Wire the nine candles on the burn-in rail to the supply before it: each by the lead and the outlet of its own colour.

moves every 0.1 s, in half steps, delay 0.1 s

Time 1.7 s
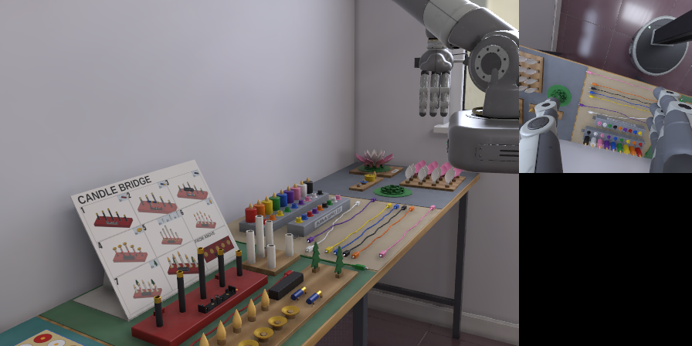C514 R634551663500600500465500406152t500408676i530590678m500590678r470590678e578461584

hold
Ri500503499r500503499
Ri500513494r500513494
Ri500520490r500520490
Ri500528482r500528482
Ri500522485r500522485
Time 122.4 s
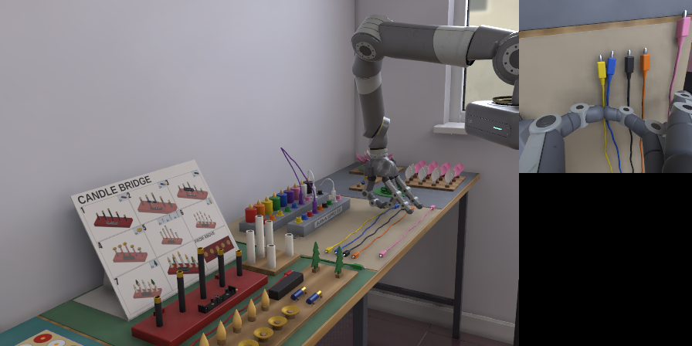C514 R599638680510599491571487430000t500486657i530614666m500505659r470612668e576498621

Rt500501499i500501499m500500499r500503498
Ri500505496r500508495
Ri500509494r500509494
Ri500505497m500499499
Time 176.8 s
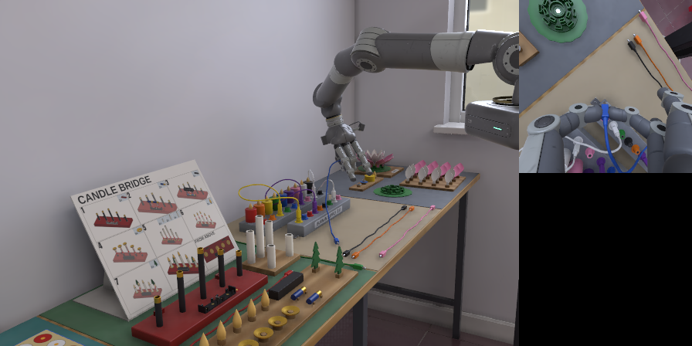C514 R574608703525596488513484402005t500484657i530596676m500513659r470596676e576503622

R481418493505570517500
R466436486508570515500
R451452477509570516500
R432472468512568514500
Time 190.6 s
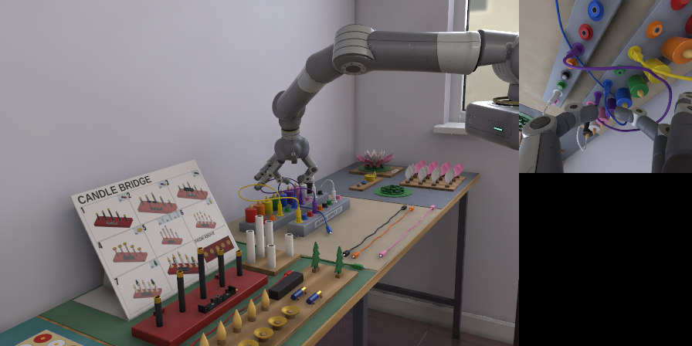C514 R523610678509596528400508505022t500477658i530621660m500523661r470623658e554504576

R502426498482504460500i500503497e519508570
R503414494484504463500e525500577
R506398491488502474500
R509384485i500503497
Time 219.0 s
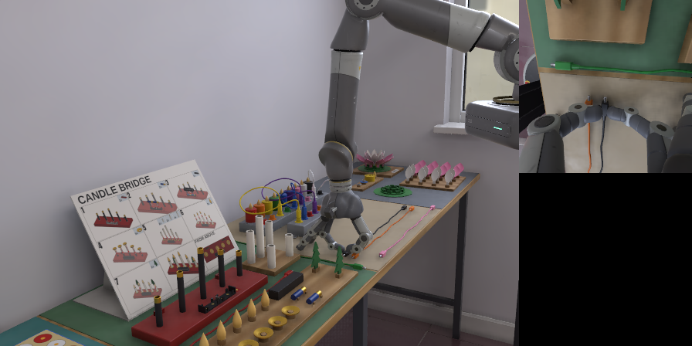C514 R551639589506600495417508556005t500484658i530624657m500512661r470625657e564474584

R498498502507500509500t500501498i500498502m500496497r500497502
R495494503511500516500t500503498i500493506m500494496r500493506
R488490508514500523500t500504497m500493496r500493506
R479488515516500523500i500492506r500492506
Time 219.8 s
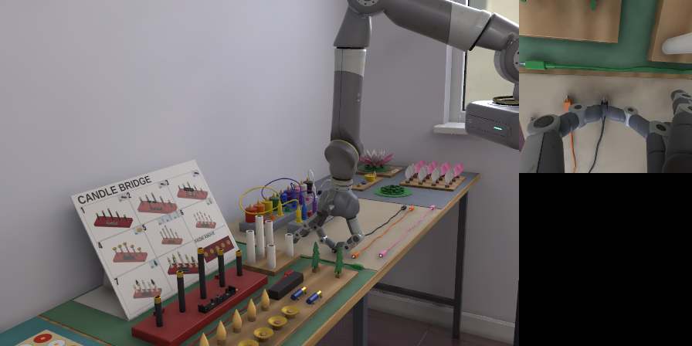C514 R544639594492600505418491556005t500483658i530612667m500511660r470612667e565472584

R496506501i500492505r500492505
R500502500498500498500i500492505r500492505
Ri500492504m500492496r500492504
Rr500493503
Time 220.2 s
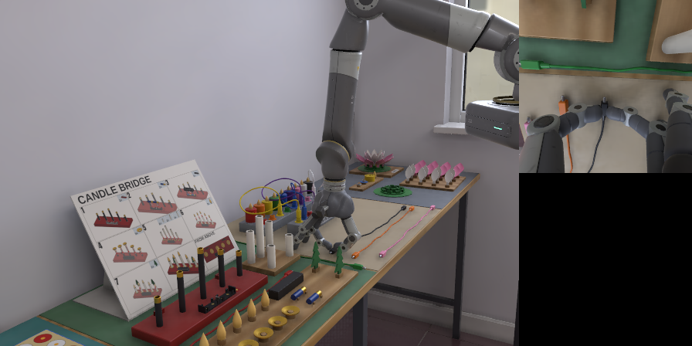C514 R543639595497600502417496556005t500483657i530602673m500511660r470602673e564474584

Rt500504498i500498501m500494497r500497502
R502504500t500501499i500501500m500498499r500501500
R500508500t500499500m500501500
R500510500t500498500i500502499m500502500r500502499
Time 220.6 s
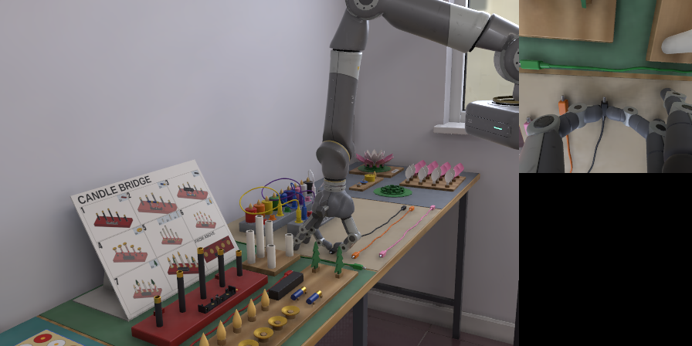C514 R543640595496600502417496556005t500483657i530601674m500511660r470600674e564474584

R500510500t500496500m500504501r500502499
Rt500496500m500504500
Rm500504500
Rt500499500m500502500
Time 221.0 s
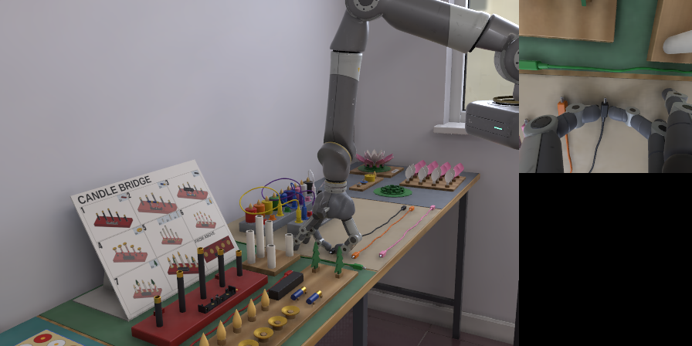C514 R543640595495600503417494556012t500480657i530602673m500515660r470602673e564474584

Rt500501500
R500506502t500506501i500522484m500496500r500523484
R501508504m500495500
R503510507m500495500
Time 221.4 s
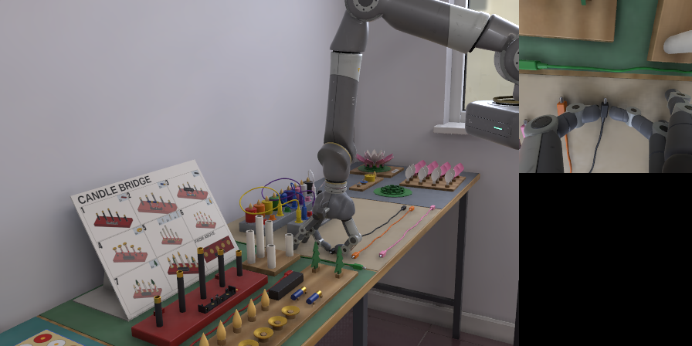C514 R543641595495600503417495556010t500481658i530612667m500515660r470613667e564475584

Rt500500499m500499499
Rt500501498i500500501m500496497r500499500
Rt500503498i500494505m500493496r500494505
Rt500504498i500493506m500492496r500493506
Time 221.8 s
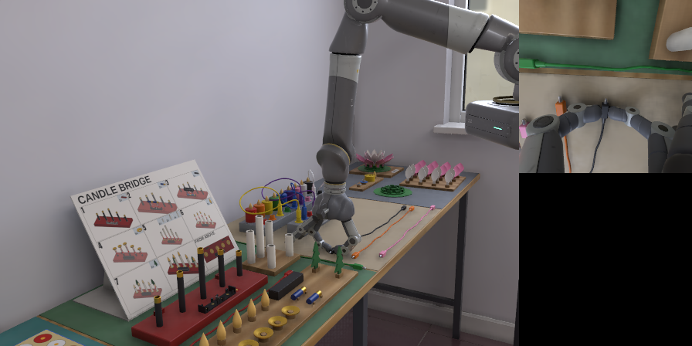C514 R543642596497600502417496556008t500482657i530623658m500514660r470623658e564476585

R500498500i500492506r500492506
R500492500500498500500i500492506r500492506
R500478500500488502500t500504498i500492506r500492506
R500466500499476504500i500492505r500492505
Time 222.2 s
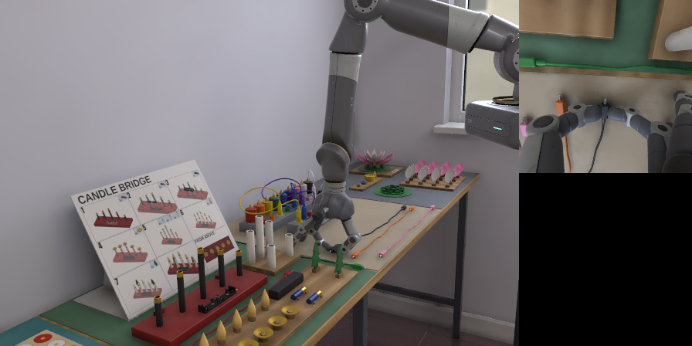C514 R543640596497600502416496555007t500482657i530614665m500513659r470614666e564475585

R499452504497462508500i500492505r500492505
R497444508495448507500i500492505r500492505
R490448521494442509500i500492505r500492505
R484462534494442509500i500492505r500492504
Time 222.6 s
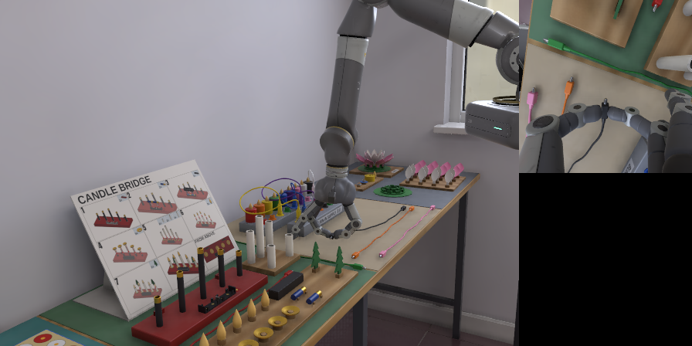C514 R542630597491600498403492524007t500482657i530605672m500513659r470605672e571466592

R479480551493442507500
R471492562491442507500
R471500566489442506500i500499500r500496501
R470502568489442506500
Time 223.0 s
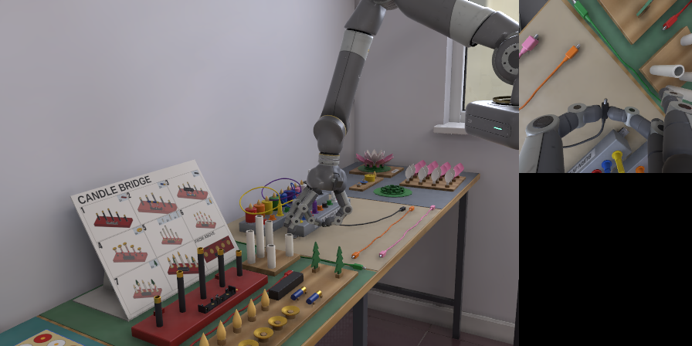C514 R537626608489599487403487480007t500482657i530598676m500513659r470597675e582465610

R470500570489442504500e542552578
R473500566489444504500i500498500e530556560
R477508553491454503500e517556543
R483516538494466501500
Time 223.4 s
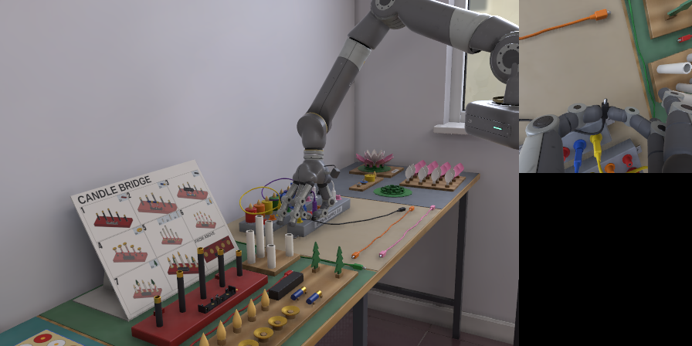C514 R531626623494597476421481442007t500482657i530596676m500513659r470594676e591477628

R488522522498482502500
R492524511
R497516504
hold
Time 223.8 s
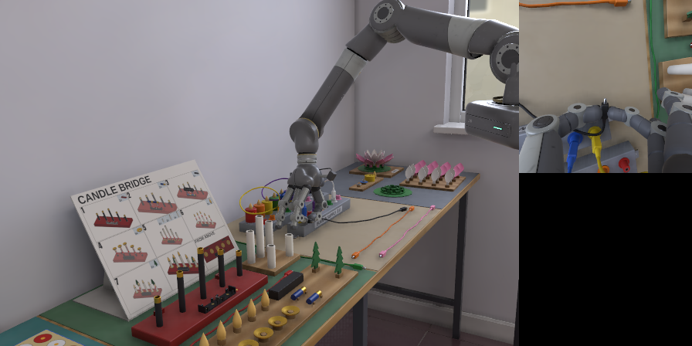C514 R529630627497596473428479433007t500483657i530595676m500513659r470594676e591486632

hold
hold
hold
R500510502496500497500
R500520502493498493500
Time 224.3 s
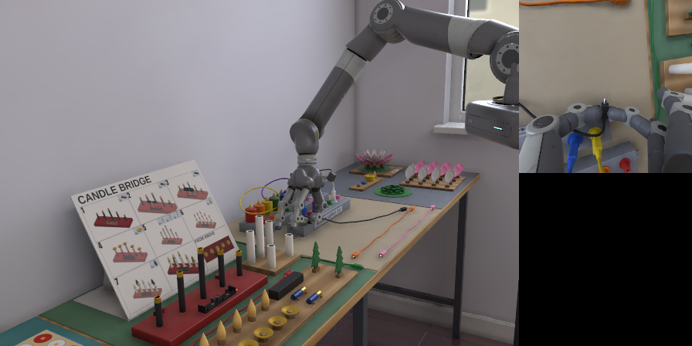C514 R529630627496596474428479434007t500483657i530595676m500513659r470594676e591486632

R498526500490496490500
R498526500490496490500
R500524498491498492500
R500518500493500495500
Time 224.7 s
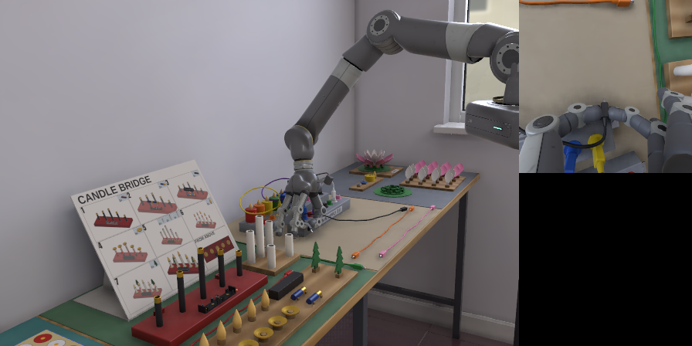C514 R529635627503594467428479433007t500483657i530595676m500513659r470594676e589495633

R500510500
hold
hold
hold
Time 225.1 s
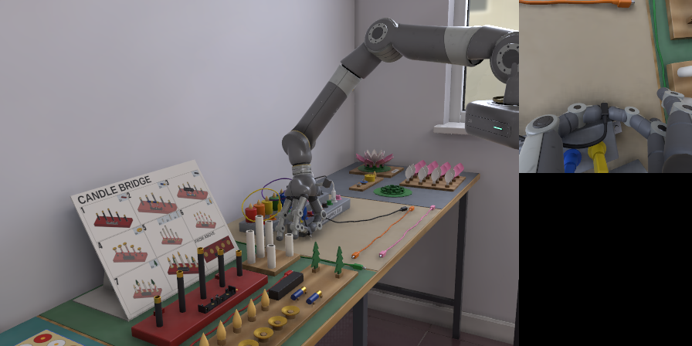C514 R529638626505593464428479434007t500483657i530595676m500513660r470594676e588499633

hold
hold
hold
hold
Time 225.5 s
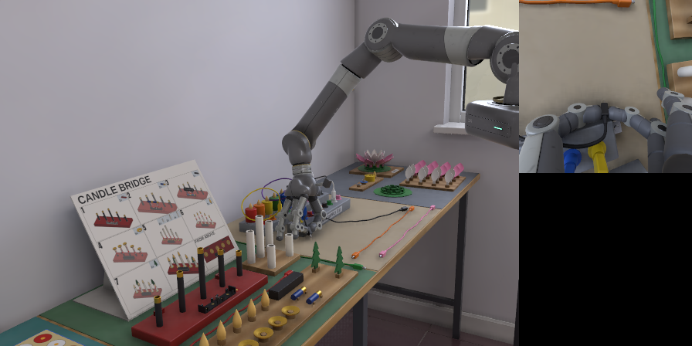C514 R529638626505593464428479434007t500483657i530595676m500513659r470594676e588499633

hold
hold
Rt500509496i500504498m500485492r500505498
R500498500498498498500t500516491i500505498m500476484r500507497
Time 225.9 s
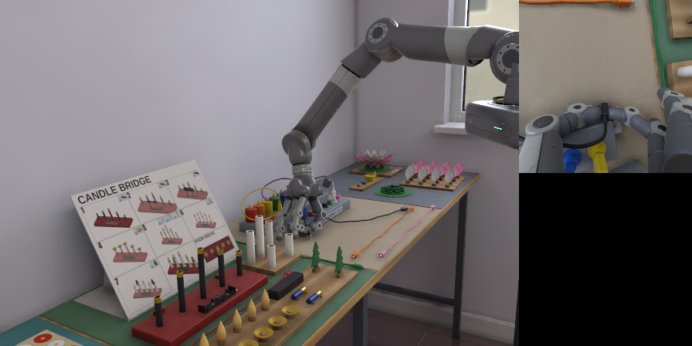C514 R529638626505593464428479434007t500483657i530595676m500513659r470594676e588499633

R502486498500498498500t500520488i500503499m500470478r500504499
R505466495505500497500i500499501r500499501
R508438491516502487500i500496502r500496502
R508416489532500477500t500519488
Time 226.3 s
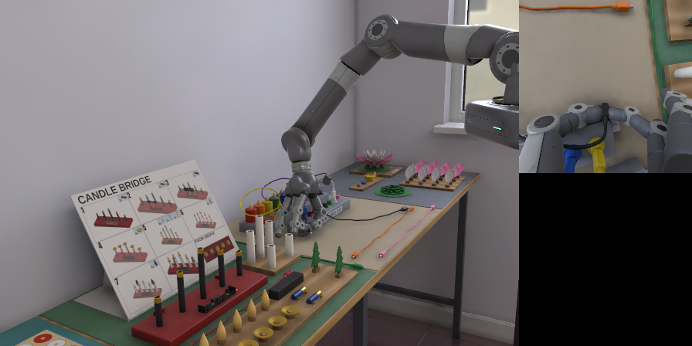C514 R530634626507594465428481433005t500484657i530599674m500513659r470599674e588495632

R504406490548498470500i500497501r500497501e448402402
R501400496556496469500e456418401
R501398508547484484500e478416413
R499396516533470499500e509408433
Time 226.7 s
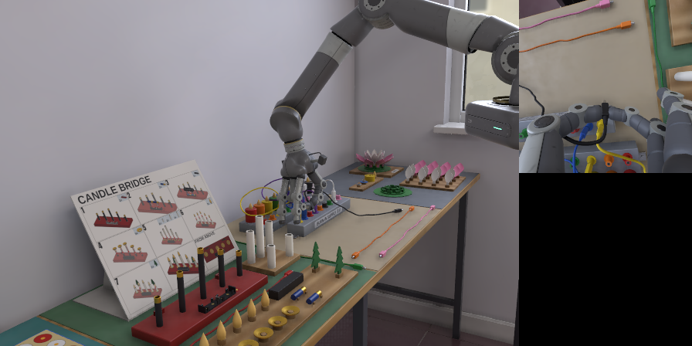C514 R531615625525597496428516433005t500484657i530595676m500513659r470595676e579474613

R504394523514454515500e554398471
R507398532498444526500
R511422542489446527500
R514452547486452524500
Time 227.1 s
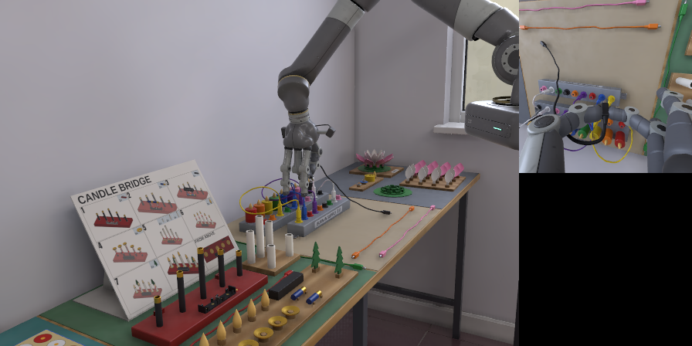C514 R531592631512598516450520415005t500484657i530595676m500513659r470595676e590452606

R516472551484454522500
R523488559484458520500
R527502566483462517500
R528508572483460517500
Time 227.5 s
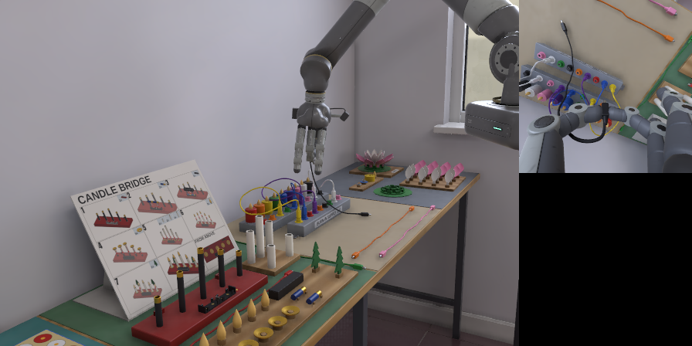C514 R535584642492599506481504402005t500484657i530595676m500513659r470595676e609447619

R529510580489452518500
R534512585493446517500e591568584
R535516583493444517500e595590585
R531522580493444517500e592610579
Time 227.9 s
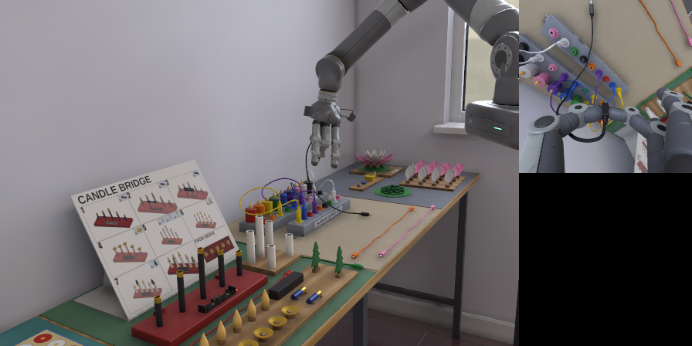C514 R541586659480598491518495402005t500484657i530595676m500513659r470595676e628458637

R525544567496456513500e561606559
R520572548498472510500
R508594522499486504500
R501604506
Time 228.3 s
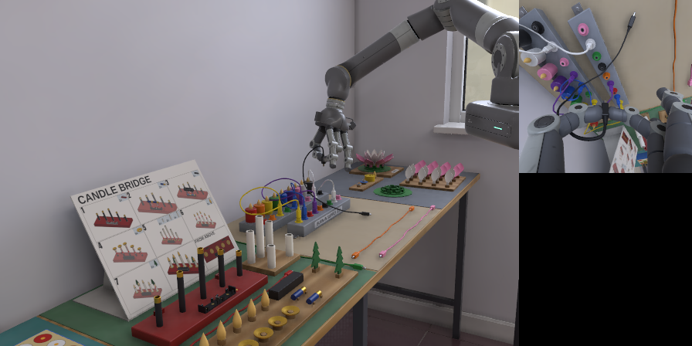C514 R547596673475595480550494413005t500484657i530595676m500513659r470595676e642481651

R500598500
R500580498
R500556498
R500536500
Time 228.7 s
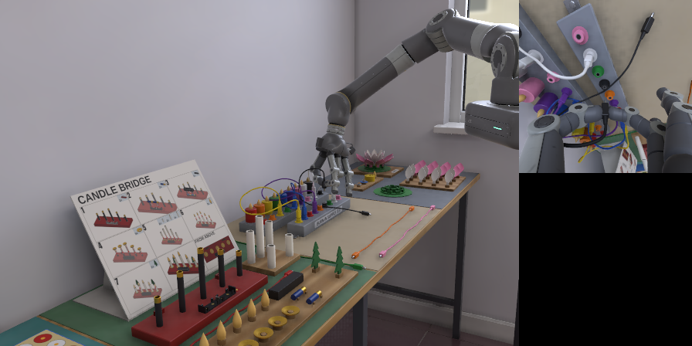C514 R548617674476595479551494414005t500484657i530595676m500513659r470595676e638495654

R500518498
hold
hold
hold
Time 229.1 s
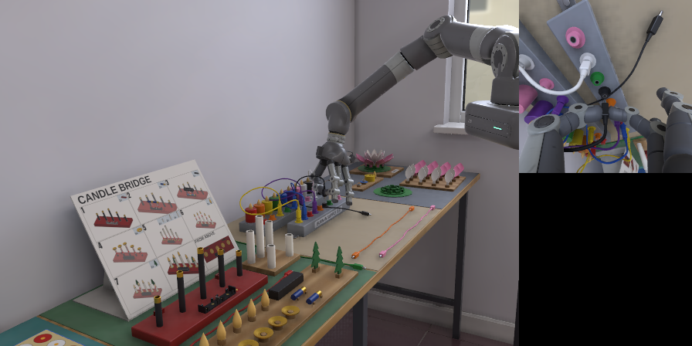C514 R548622674475595479551494414005t500484657i530595676m500513659r470595676e637498654

hold
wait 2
R500502500500500502500
R500506500499500504500
R502508500499500504500
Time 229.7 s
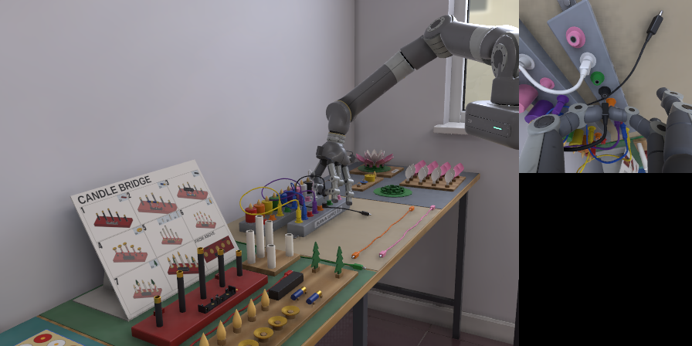C514 R548622674475595479551495414005t500484657i530595676m500513659r470595676e637498654

R502510500
R500510500
R500510500
R500510500
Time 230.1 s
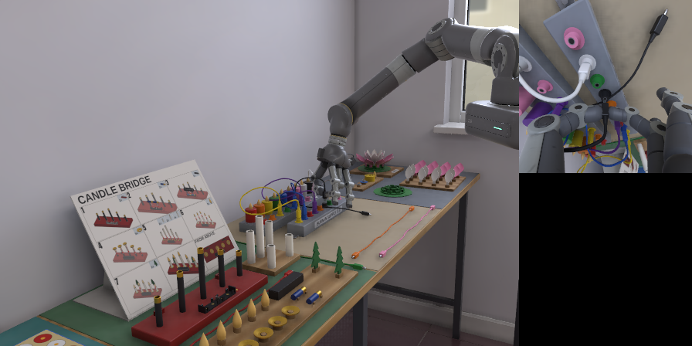C514 R548624674473594479551495414005t500484657i530595676m500513659r470595676e638500655

R500510500
R500510500
R500514500
R500516500
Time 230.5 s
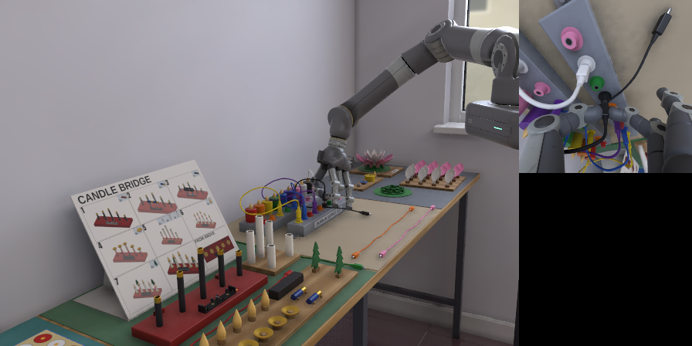C514 R548626674473594479551495414005t500484657i530595676m500513659r470595676e638501655

R500518500
R500522500
R502522500498500500500
hold
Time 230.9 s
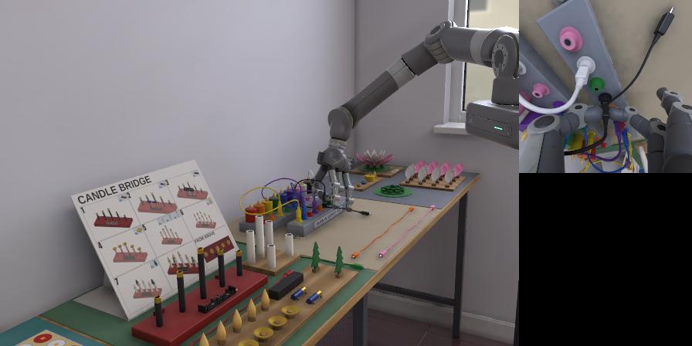C514 R548627674473594479551496414006t500485656i530595676m500513659r470595676e637502655

hold
R500510500t500518489m500470480
R500506500t500509495m500484492
R498500500t500499500m500499500
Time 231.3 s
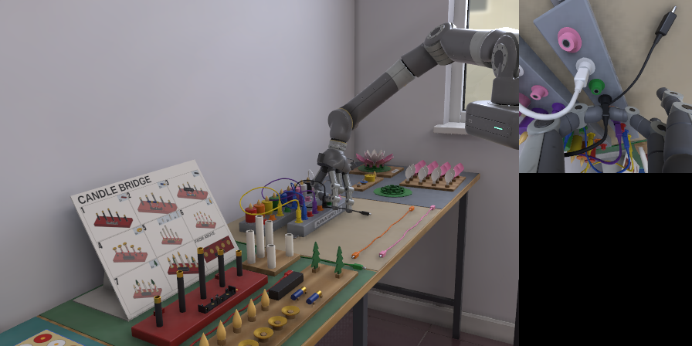C514 R548628674473594479551495414006t500485656i530595676m500513659r470595676e637503655

Rt500498500m500501500
Rt500497500m500502500
R500502500t500496500m500503500
Rt500495500i500510495m500505500r500510495
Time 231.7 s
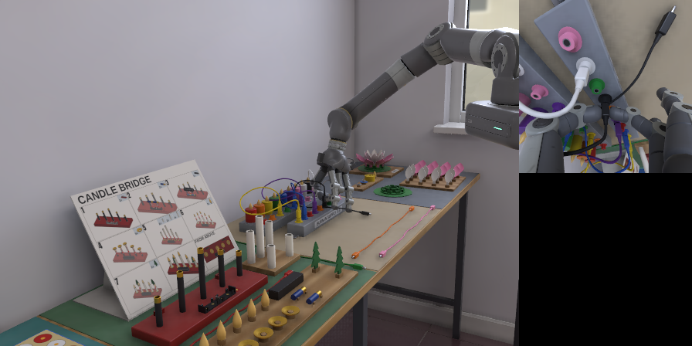C514 R547628674473594479551495414010t500482657i530595676m500515659r470595676e637503655

Rt500496501i500517491m500505501r500517491
R500496500i500517491r500517491e504502501
R502480500i500516489m500501500r500516489e512490500
R506460503502500500500i500514489r500514489
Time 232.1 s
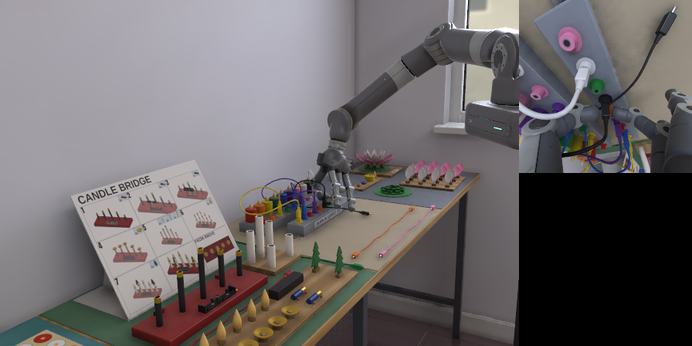C514 R547628674473594478551495414019t500478657i530609669m500520660r470609669e638503655

R509432506506500499500i500511491r500511491
R511410506511500498500r500508494
R507398505521500495500i500504497e512400478
R504396503532500493500e496382463
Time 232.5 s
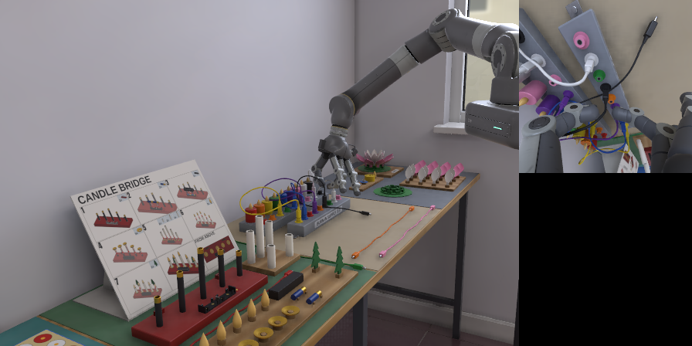C514 R549614675474595483551499414020t500477658i530622658m500520660r470623658e641491653

R504390499528500493500e494380452
R507382493517502495500e508396453
R518386489507504497500
R527398484501508496500
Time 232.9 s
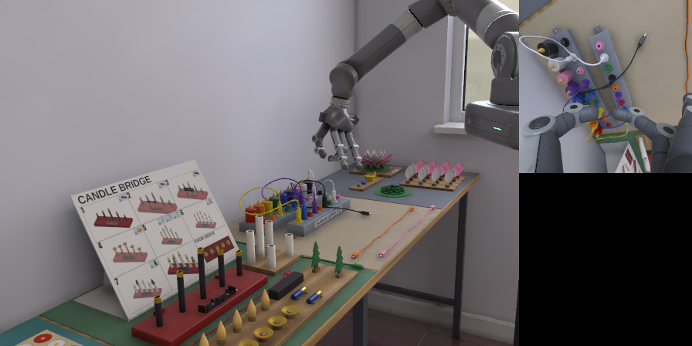C514 R550589675478597502550514415020t500477658i530625657m500520660r470625657e642466644

R535434472497526491500
R545482461494548487500
R552508454492560485500
R559514453491564484500
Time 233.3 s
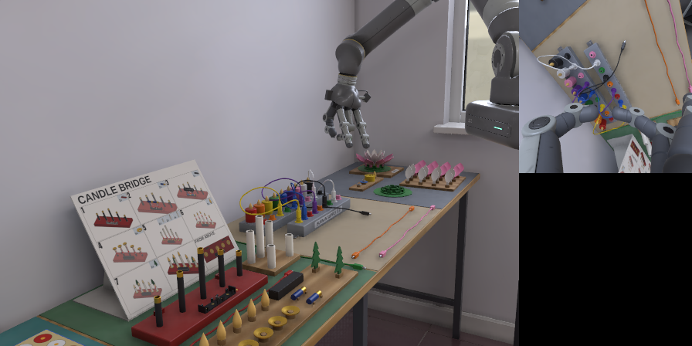C514 R559574670484599506532511406019t500477658i530625657m500520660r470625657e645450634

R560510455489560484500
R556506457488554486500e497480479
R542504469491540490500e504488489
R526504478493526495500
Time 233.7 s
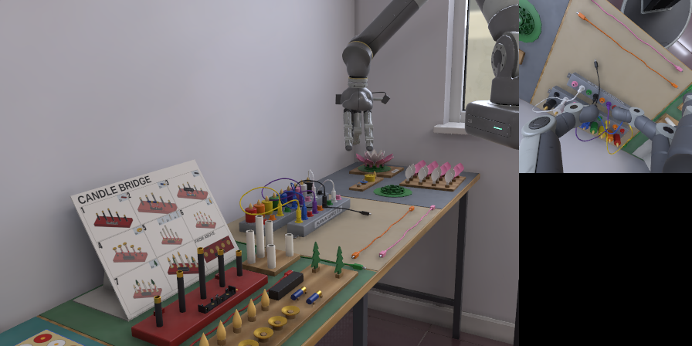C514 R572577660497600503488503401019t500477658i530625657m500520660r470625657e642443627

R514502488496514497500
R505502497498504498500
R500500500
hold
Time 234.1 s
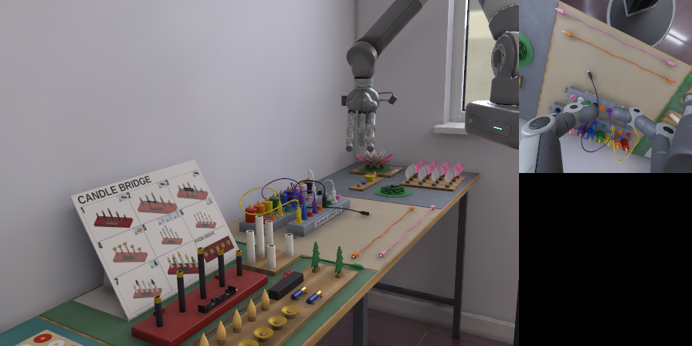C514 R576577656500600500475500403019t500477658i530625657m500520660r470625657e642442626

hold
hold
hold
R498502500500502500500
R498504498502504500500
